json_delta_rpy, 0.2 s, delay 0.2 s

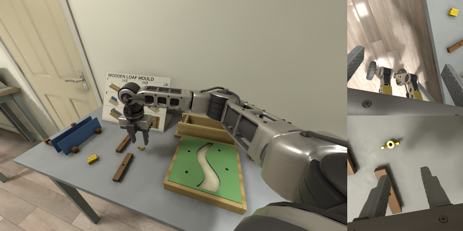R 504 -149 947, 0 0 -100, -71 -70 0, 44. L 398 288 1150, 27 -21 -94, 13 -96 26, 110. Base. Head -34 33. Camera 113 -50 1318, 69 -47 -55, -56 -83 0

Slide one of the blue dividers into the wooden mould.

{"right": {"position": {"x": -3.8, "y": 30.2, "z": -11.0}, "rotation": {"roll": 0.0, "pitch": 0.2, "yaw": 0.5}}}
